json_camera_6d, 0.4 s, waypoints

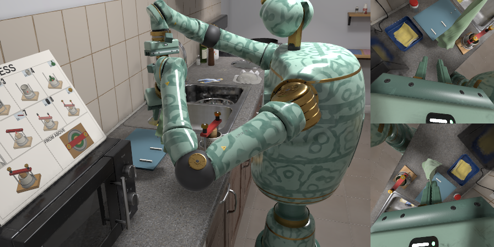R -75 -166 1244, 5 95 30, -83 21 -52, 2. L -76 -27 1116, -18 53 83, 93 -17 31, 24. Base. Camera 726, -4 -92 -39
{"right": {"position": [-0.075, -0.166, 1.244], "rotation": [0.555, 0.220, -0.802, -0.830, 0.205, -0.518], "gripper": 0.002}, "left": {"position": [-0.076, -0.027, 1.116], "rotation": [-0.307, -0.833, 0.460, 0.934, -0.173, 0.312], "gripper": 0.024}, "base": [0.000, 0.000, 0.000]}

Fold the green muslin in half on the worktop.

{"right": {"position": [-0.078, -0.167, 1.245], "rotation": [0.751, 0.158, -0.641, -0.658, 0.257, -0.708], "gripper": 0.000}, "left": {"position": [-0.064, -0.012, 1.125], "rotation": [-0.228, -0.906, 0.357, 0.960, -0.148, 0.237], "gripper": 0.024}, "base": [0.000, 0.000, 0.000]}
